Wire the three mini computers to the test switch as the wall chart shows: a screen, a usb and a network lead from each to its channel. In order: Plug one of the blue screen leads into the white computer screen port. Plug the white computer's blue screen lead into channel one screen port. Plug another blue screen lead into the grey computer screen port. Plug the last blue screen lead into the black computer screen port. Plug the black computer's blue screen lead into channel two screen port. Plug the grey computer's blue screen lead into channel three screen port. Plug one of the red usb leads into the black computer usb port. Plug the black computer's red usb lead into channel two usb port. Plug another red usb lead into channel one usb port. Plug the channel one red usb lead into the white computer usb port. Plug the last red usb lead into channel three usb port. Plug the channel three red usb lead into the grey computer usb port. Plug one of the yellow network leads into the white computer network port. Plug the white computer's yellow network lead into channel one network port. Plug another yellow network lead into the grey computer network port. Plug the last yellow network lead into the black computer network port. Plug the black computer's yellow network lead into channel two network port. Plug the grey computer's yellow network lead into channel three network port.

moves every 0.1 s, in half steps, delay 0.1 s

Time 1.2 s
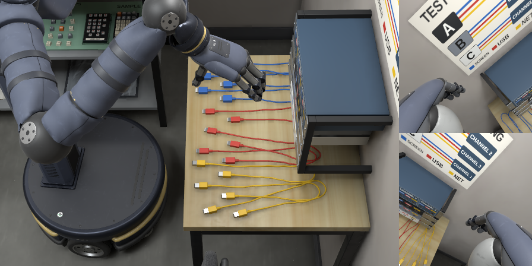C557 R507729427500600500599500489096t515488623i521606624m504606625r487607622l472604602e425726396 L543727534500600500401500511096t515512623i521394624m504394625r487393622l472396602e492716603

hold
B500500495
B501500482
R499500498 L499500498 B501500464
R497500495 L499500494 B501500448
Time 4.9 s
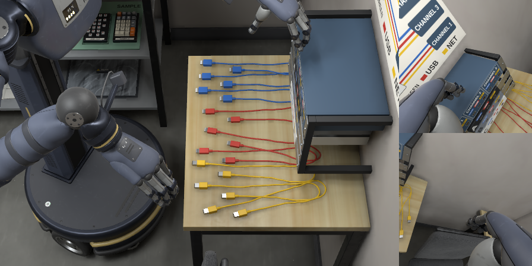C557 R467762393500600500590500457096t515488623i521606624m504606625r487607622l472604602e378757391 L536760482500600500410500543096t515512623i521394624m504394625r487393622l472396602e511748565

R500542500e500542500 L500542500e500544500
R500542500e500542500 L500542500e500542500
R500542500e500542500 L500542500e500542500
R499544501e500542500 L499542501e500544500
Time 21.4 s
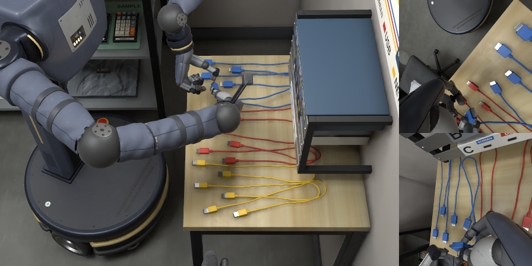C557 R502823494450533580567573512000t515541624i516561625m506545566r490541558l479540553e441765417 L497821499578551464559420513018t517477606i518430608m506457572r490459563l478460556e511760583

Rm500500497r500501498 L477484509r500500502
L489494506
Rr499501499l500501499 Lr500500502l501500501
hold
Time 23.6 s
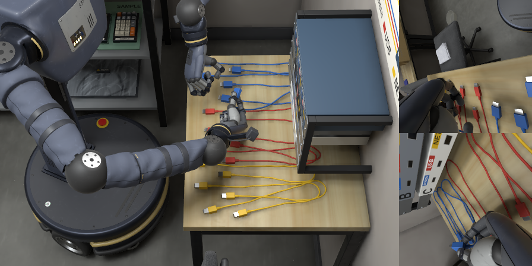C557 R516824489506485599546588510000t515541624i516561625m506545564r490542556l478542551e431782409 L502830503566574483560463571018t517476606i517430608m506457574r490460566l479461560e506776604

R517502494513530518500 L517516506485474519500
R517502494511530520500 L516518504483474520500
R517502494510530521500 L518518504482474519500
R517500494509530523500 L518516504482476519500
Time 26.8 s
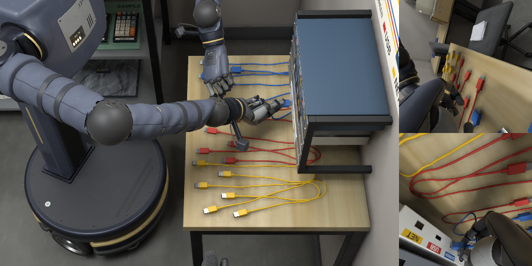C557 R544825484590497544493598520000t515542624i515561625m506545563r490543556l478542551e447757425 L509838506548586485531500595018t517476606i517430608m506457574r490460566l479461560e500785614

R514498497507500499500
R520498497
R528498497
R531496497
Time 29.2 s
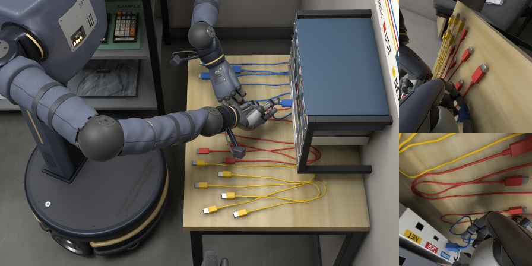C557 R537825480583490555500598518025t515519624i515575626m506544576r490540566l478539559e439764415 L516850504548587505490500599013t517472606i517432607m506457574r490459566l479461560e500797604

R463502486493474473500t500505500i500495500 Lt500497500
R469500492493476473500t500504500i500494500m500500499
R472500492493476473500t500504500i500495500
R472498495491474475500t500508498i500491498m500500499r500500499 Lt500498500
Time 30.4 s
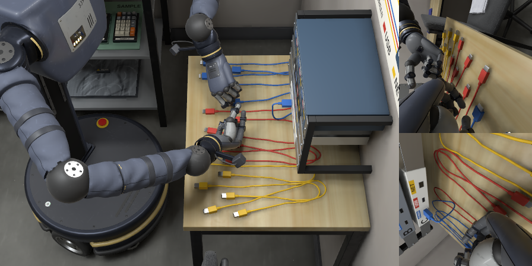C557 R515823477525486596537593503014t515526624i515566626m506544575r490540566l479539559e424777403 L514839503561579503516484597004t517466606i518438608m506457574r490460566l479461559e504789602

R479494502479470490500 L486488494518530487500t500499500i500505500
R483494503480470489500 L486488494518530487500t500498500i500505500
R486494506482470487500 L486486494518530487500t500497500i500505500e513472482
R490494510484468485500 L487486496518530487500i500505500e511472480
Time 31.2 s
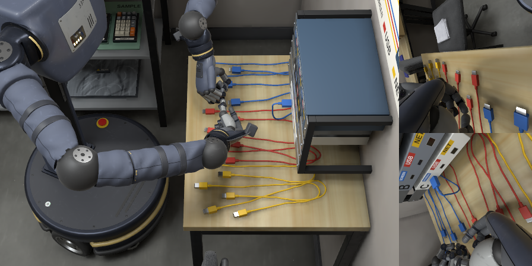C557 R509822481482510598555583502014t515526624i515567626m506544575r490540566l479539559e431772408 L509834500574567493547455575000t517462606i519448608m506457574r490460566l478461560e508779595

R494494517487470482500 L487486496518530487500t500496500
R493494516487468482500 L487486496518530487500t500496500
R494494514489470483500 L487488496518530487500t501497498i501504497m500500499
R496494513490476487500 L489488494518530487500t501498498i501504498m500500497r500500497l501500498
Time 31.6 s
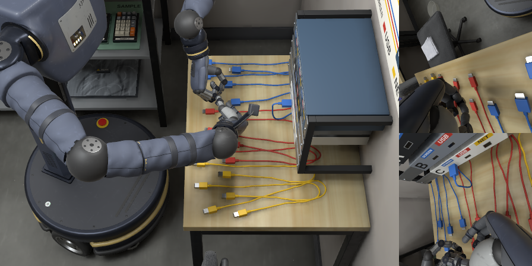C557 R507821484462522590565576509014t515526624i515567626m506544575r490540566l479539559e436770412 L506831499578561485557440556000t517459607i520448609m506457574r490460566l478461560e510774591

R496496510493482490500 L490486496518530487500i500504498
R497498506496490493500 L487486496520532486500m500500497r500500497l501500497
L487486496520530486500m500500497r500500497l500500498
R500500500 L489486494518530487500m500500497l500500498
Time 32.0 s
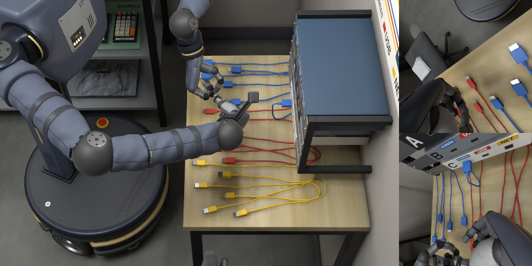C557 R506821485456527586568573511014t515526624i515567626m506544575r490540566l479539559e438769413 L504828497579555474561428533000t518460606i519449608m507457571r490460563l479461557e511768586

L490488496517528489500r499499498l500499498
L491490497515524490500t500498499i500502499
L493492499511518491500
hold
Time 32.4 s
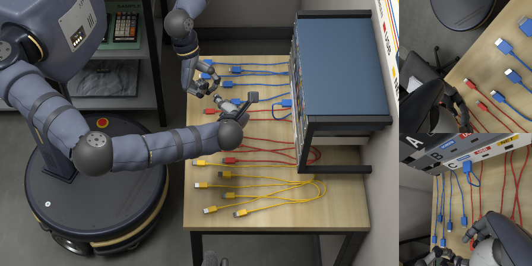C557 R506821485456527586568573511014t515526624i515567626m506544575r490540566l479539559e438769413 L502825496578552466559420513000t517460606i519449608m507457569r490459561l479460555e511764582

hold
hold
R500500492500504500500 L503502500497494503500t500500499i500499499
R497500480500512500500 L504504501493488507500t500507501i499491500m500500502r500500502l500500502
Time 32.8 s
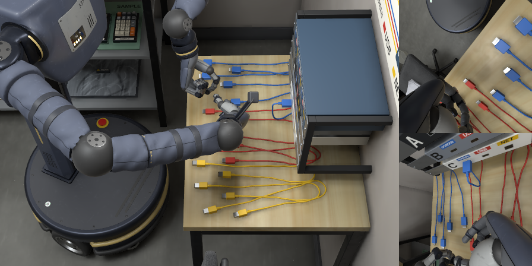C557 R506821484457527586568573511014t515526624i515567626m506544575r490540566l479539559e437769413 L502826496578552466559421514000t517461606i519449608m507457569r490459561l479459555e511764582

R494500466499520501500 L507506501487480510500t500513501i498483500r500499503
R494498455499526501500 L510506501483474511500t500515501i498482500r500499503e499512521
R494498449500530500500 L510508504482472513500m500500502r500500502l500500502
R494498452500530500500e452484466 L510510504483472514500t499506500m500500504r500500502
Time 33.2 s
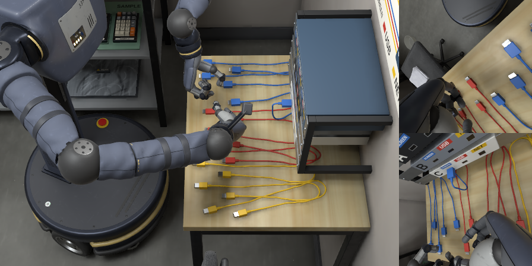C557 R506821476473527592568573498014t515526624i515567626m506544575r490540566l479539559e429767406 L504827497579556474561428533016t517475607i517431608m507457571r490458564l478460557e511767586

R495500462500524500500e466482478 L513510504483470514500t500502499
R497500475500516500500e477486486 L513508504482470513500r500501501l500501501
R498500487e486498492 L513508504482472513500r500501501
Re499502499 L510510504482472513500l501501501
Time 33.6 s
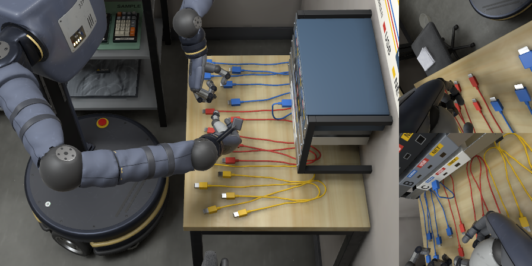C557 R506821470485527595567573489014t515526624i515567626m506544575r490540566l479539559e423764402 L507829498577561484559440555019t517477606i517429608m507457574r490459565l478460559e510772591

L511510503482472513500
L513508504483472514500
L513508504483472514500
L513508504482470513500
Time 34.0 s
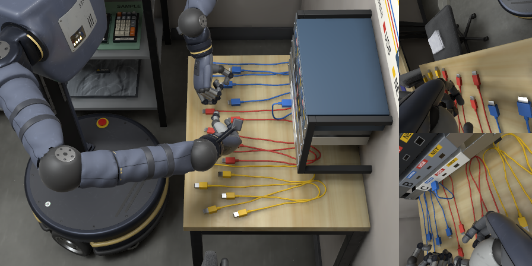C557 R506821470485527595567573489014t515526624i515567626m506544575r490540566l479539559e423764402 L509832499573568492550455574019t517477606i517429608m507457574r490459566l479461559e509777595

L511510506482470513500
L510508504482472513500
L513508504482472513500
L513508504482472513500
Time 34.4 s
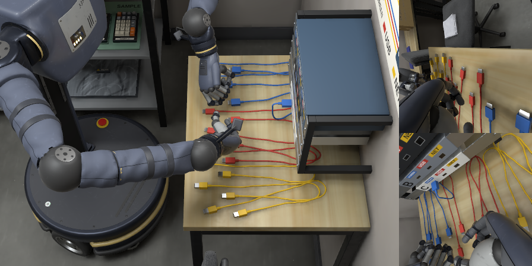C557 R506821470485527595567573489014t515526624i515567626m506544575r490540566l479539559e423764402 L512834501567574497536470588019t517477606i517429608m507457574r490459566l479461559e507781599

L513510504485472513500
L513508504483472514500
L513508504482470513500
L511510506482470513500
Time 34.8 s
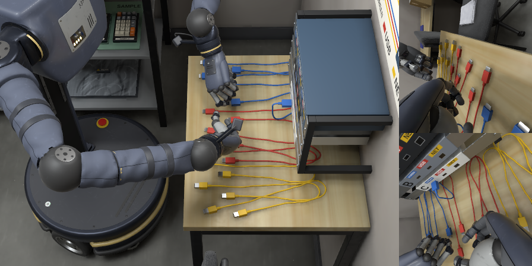C557 R506821470485527595567573489014t515526624i515567626m506544575r490540566l479539559e423764402 L514836502559580501518485597019t517477606i517429608m507457574r490459566l479461559e505786602

L511510506483472514500
L513508504485474513500
L510506504486478509500
L507506504490484507500
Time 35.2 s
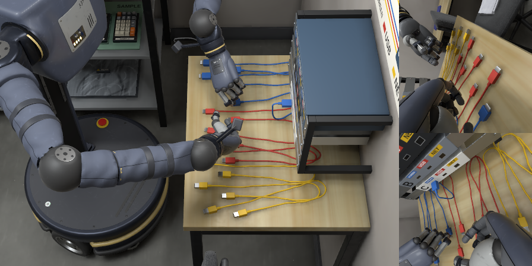C557 R506821470485527595567573489014t515526624i515567626m506544575r490540566l479539559e423764402 L516838503551586502498499600019t517477606i517429608m507457574r490459566l479461559e503790605

L504502501494492503500
hold
hold
hold
L499516501501498501500e501500499
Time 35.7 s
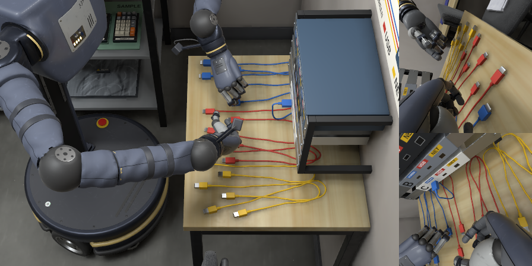C557 R506821470485527595567573489014t515526624i515567626m506544575r490540566l479539559e423764402 L517838503550587502496500600019t517477606i517429608m507457574r490459566l479461559e502791605

L497532503
L497542503500498503500
L497544503
L499536501
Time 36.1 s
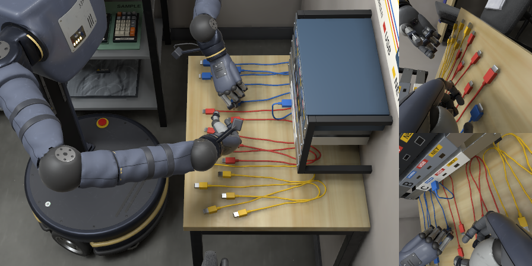C557 R506821470485527595567573489014t515526624i515567626m506544575r490540566l479539559e423764402 L516845503548587503494500600019t517477606i517429608m507457574r490459566l479461559e501794605

L500524500t500496500i500504500
L500512500i500505500
Lt500496500
L499502501501500499500t500497500i500505500
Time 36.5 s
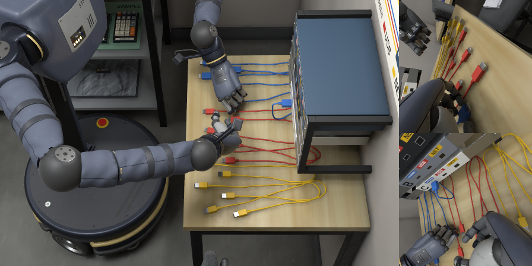C557 R506821470485527595567573489014t515526624i515567626m506544575r490540566l479539559e423764402 L516849503549587503494500600014t517473606i517433608m507457574r490459566l479461559e501795605

Li500505500
Lt500498500
L499502501500500497500t500498500i500505500
Lt500497500i500505500
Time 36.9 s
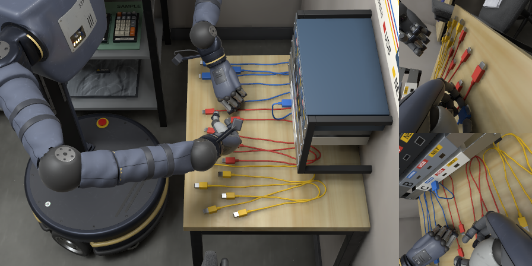C557 R506821470485527595567573489014t515526624i515567626m506544575r490540566l479539559e423764402 L516849503549587503494500600010t517471606i518436608m507457574r490459566l479461559e501796605

Li501505500
Lt501498499i501503498
L501500501501500499500t501493497i502508496m500500497r500500498l500500498
L499486501504504499500t502487494i503513493r500500497
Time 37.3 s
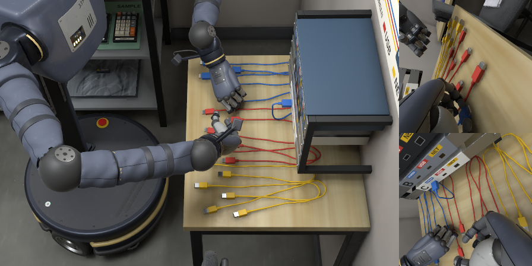C557 R506821470485527595567573489014t515526624i515567626m506544575r490540566l479539559e423764402 L516849503551586503494500600007t518469606i518438608m507457574r490459565l479461559e501796605

L497468500507510496500t501487494i502513493m500500497l501500497
L496460499510518493500t501491496i501510495m500500497r500500497
L494464497514522491500t500495498i500507497m500500497r500500497l501499498
L490474496517526489500m500500497l501500498
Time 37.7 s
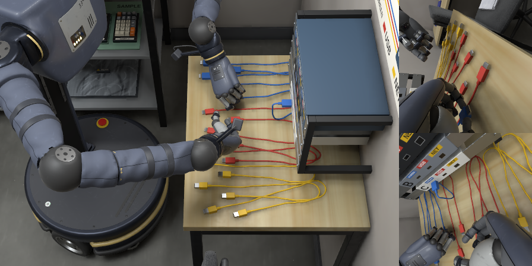C557 R506821470485527595567573489014t515526624i515567626m506544575r490540566l479539559e423764402 L516843503554584503504494600007t518469606i518438608m507457570r490460562l479461556e503791604

L486482494518530487500m500500497r500500497l500500498
L486486494518530487500m500500497l500500498
L486486494518530487500e513474484
L486486494517530486500m500500497r500499497l500499498e513470482
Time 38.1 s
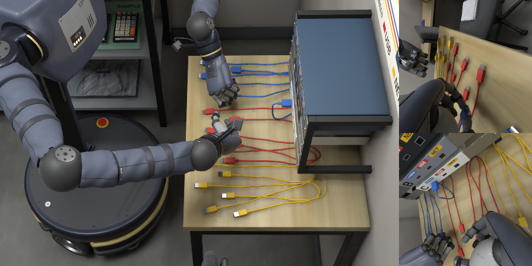C557 R506821470485527595567573489014t515526624i515567626m506544575r490540566l479539559e423764402 L513839502563577501526478594007t518469606i518438608m507456566r490460559l479460553e505785601

L486486494517530486500
L486488494518530487500
L487488496518528487500m500499498r500499499l500499499
L487486496518528487500
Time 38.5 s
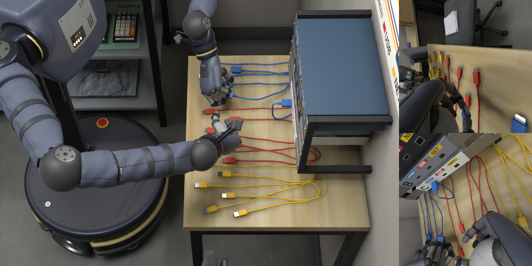C557 R506821470485527595567573489014t515526624i515567626m506544575r490540566l479539559e423764402 L510836501571570496543462582007t518469607i518438608m507456564r490459557l478459552e508780597

L487486496518530487500
L487488496518530487500m500499500r499499499
L487488496518530487500
L487486496518530487500
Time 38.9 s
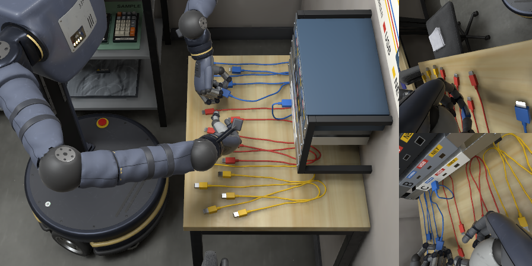C557 R506821470485527595567573489014t515526624i515567626m506544575r490540566l479539559e423764402 L508833500575565489553449567007t518469607i518438608m507455563r490458556l478459551e509775593

R499500501 L487486496518530487500
R500500508500496500500 L487486496518530487500
R502500518500490500500 L487486496517528486500
R505502535500480500500 L487486496517528486500
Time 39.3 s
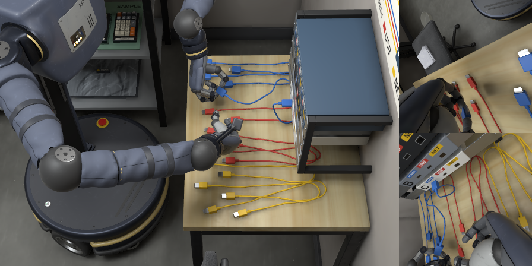C557 R506821472482527594568573492014t515526624i515567626m506544575r490540566l479539559e425765403 L505829498579558479561434544008t518469607i518438608m507455563r489458556l478458551e510770588

R506502545500474500500 L489488497520530486500
R506502551500470500500 L490488496518530487500
R505500549500470500500 L490488496518528487500
R503500540500478500500 L490488496514522489500
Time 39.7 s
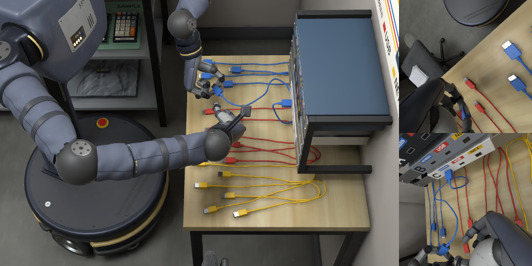C557 R506821480465527590568573504014t515526624i515567626m506544575r490540566l479539559e434768410 L503827497579554471561424524008t518469607i518438608m507455563r489458556l478458551e511765584

R503498525500486500500 L493492499510516493500e500478486
R500500511500492500500 L496496499506508497500
hold
L500500500500500500500
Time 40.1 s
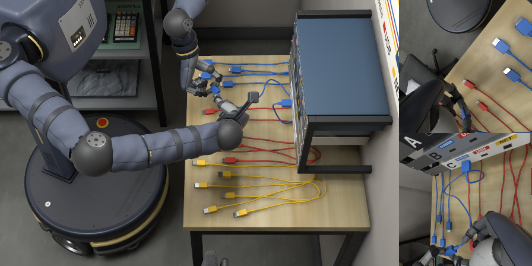C557 R506821485456527586567573511014t515526624i515567626m506544575r490540566l479539559e438769413 L502825496578553466559420512008t518469607i518438608m507455563r489458556l478458551e511762581

hold
hold
R500502503501496499500
R500504508507490499500
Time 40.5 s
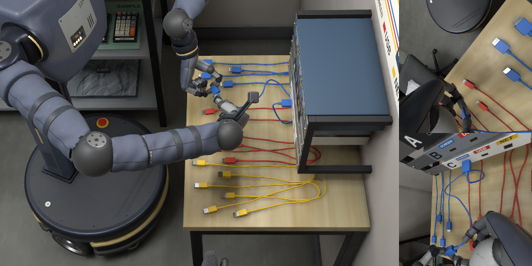C557 R506821485456527586567573511014t515526624i515567626m506544575r490540566l479539559e438769414 L502825497578552466559420512008t518469607i518438608m507455563r489458556l478458551e511762582

R502508516513480498500
R503512523517472497500
R500514525520470497500
R496512527517472497500t500501500i500498500
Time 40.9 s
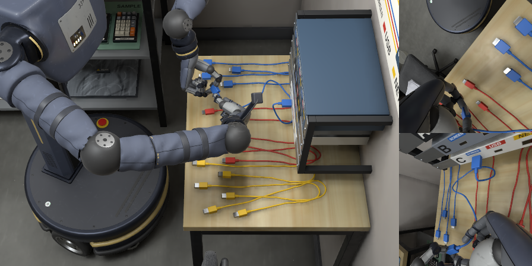C557 R506823488443520580565570529014t515526624i515567626m506544575r490540566l479539559e444778421 L502826496578552466559420512008t518469606i518438608m507455563r489458556l478458551e511762582

R490508527513480498500t500505500i501494500e521518532
R483506526
R485502519t500505500i501494500
Rt500504500i500494500
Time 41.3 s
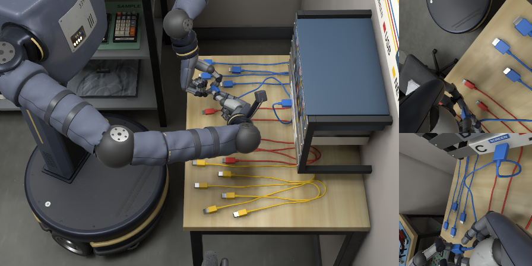C557 R503825493434515574562567542007t515530624i516562626m506544574r490540566l479539559e446780424 L502826497578553466559420512008t518469606i518438608m507455563r489458556l478458551e511762582

R497500503t500504500i500494500 Lt501494497
Rt500504500 Lt501492497i501509496
R499500501503500500500t499504500i500499499 Lt501491496i502510495
Rt500502500i501495499 Lt501490495i502511494
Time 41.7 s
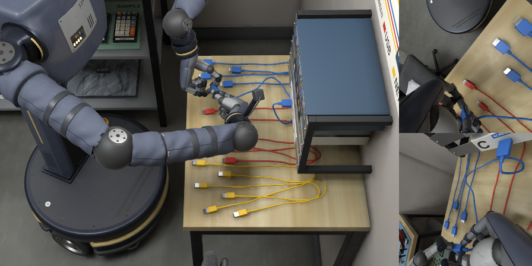C557 R503825494434514574562566542001t515534625i516558626m506544574r490540566l479539559e446781424 L502825497578553466559420512008t518469606i518438608m507455563r489458556l478458551e511762582

R497500503501502501500t501515495i503481493m500500498r500500498l500500499 Lt501488494i502512493
Rt503527488i506469486m500500497r500500497l500500497 Li502513493
Rt504534483i508463480m500500497 Lt500494497i501506497
Rm500500497r500500497 L501500499500502500500t499500500i501500500
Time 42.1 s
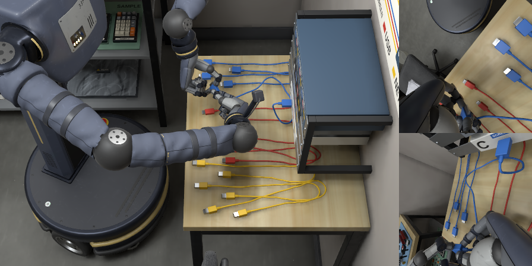C557 R503825494435513575562567542000t515536624i516556626m506544572r490540564l479539558e445781424 L502825497578553466559420512008t519469606i518438608m507455563r489458556l478458551e511762582

Rm500500497r500500497l501501498 Lt499502500i500498500
Rt504534483m500500497l501501498 Lt499503500i500497500
Ri507464480m500500497r500500497l501501498 L501500501499500499500t500505501i500496500
Rm500500497l500500498 Lt499507502i499492500m500501503r500501502l500501502
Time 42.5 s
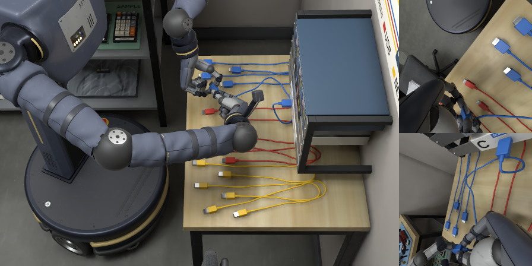C557 R503825494435513575562567542000t515536624i516555626m506544569r490540561l479540555e445781424 L502825496578552465559420512011t518471606i518436608m507455563r489458556l478458551e511762582

Rt504535483m500500497r500501497l500500498 L492496503t499505500i499494500m500502507r500501504l501503503
Ri507463479m500500497l500500498 L480488509m500502507r501503505l501502505
L468480513m500501507r500501506l501501503
Rm500500497r500501498l500501498 L461474517m500500505r500500504
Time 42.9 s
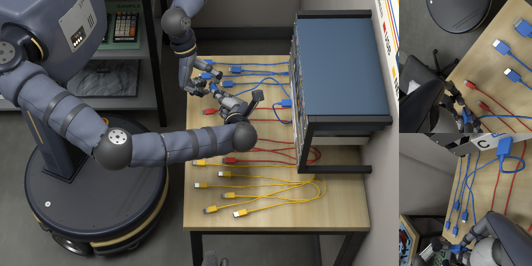C557 R503825494435513575562567542000t515536624i517555626m506545565r490541558l479540552e445781424 L498823498578552465559420512019t517477607i517429608m507457570r490460561l479461556e511761582

L465474516501498501500r500499503l500500502
L475482512r500500502
Rr499501499 L483490506r500500502
Lr500500502l501500502
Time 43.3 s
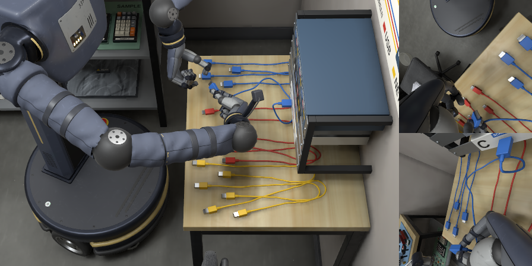C557 R503825494435513575562567542000t515536624i517555626m506545564r490542557l478541551e445781424 L493819501578553466559420512019t517477607i517429608m507457573r490460564l478461557e511759582

hold
Lm499500501
Ll500500501
R501496499501504501500 L500502503499496501500
R506492500504512504500 L501504507493490504500
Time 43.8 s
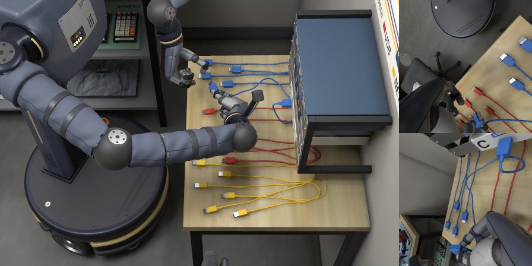C557 R503825494435513575562567542000t515536624i517555626m506545564r490542556l478541551e445781423 L492819501578553466559420513019t517477607i517429608m506457574r490459566l479461559e511759582

R509488503510520507500 L503508511489482509500
R514482506513528510500 L503514517485474513500
R516478507516532513500 L503516520482470513500
R516476507516532513500 L502516521480470514500
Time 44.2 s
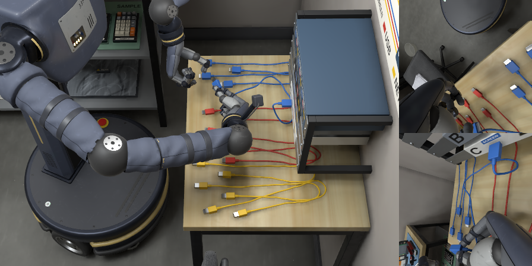C557 R506821495448504585564567536000t515536624i517555626m506545564r490542556l478541551e441783419 L493821504579556473562427529019t517477607i517429608m506457574r490459566l479461560e510764588

R514478506514532514500 L502514521482470516500
R516478507514534514500 L503514520482470516500
R514478508516534513500 L503516520480470514500
R514478508514534511500e479498479 L503516520480470514500
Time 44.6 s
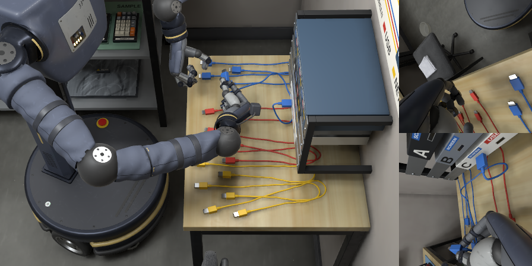C557 R510816497471490595565570528000t515536624i517555626m506545564r490542556l478541551e435784413 L493825509577561483560439553019t517477607i517429608m506457574r490459566l479461560e509770597

R514478508514532511500 L504514521480470514500
R514476508514532514500 L504514521482470516500
R514478508513532515500 L504514521482468516500
R514476508513532515500 L504514521480468514500
